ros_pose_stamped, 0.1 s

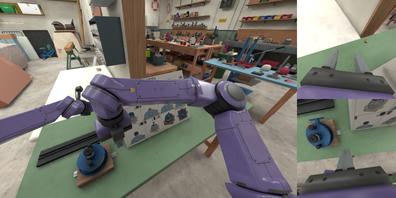R 354 32 160, 2 2 -100, 29 -96 -1, 0. L 670 173 103, 75 -22 -62, -28 -96 0, 50. Base. Camera 135 -21 494, 79 -20 -58, -25 -97 0
right_pose: {position: {x: 0.3544, y: 0.0324, z: 0.1596}, orientation: {x: -0.989, y: -0.146, z: -0.010, w: 0.008}}
right_gripper: {position: 0.0000}
left_pose: {position: {x: 0.6700, y: 0.1731, z: 0.1030}, orientation: {x: 0.890, y: -0.129, z: 0.433, w: 0.063}}
left_gripper: {position: 0.0500}
base: {forward: 0.0000, left: 0.0000, turn_left: 0.000}

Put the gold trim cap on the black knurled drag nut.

right_pose: {position: {x: 0.3317, y: -0.0147, z: 0.1594}, orientation: {x: -0.989, y: -0.147, z: -0.006, w: 0.005}}
right_gripper: {position: 0.0050}
left_pose: {position: {x: 0.6990, y: 0.1181, z: 0.0912}, orientation: {x: 0.879, y: -0.171, z: 0.437, w: 0.084}}
base: {forward: -0.0001, left: 0.0000, turn_left: 0.000}
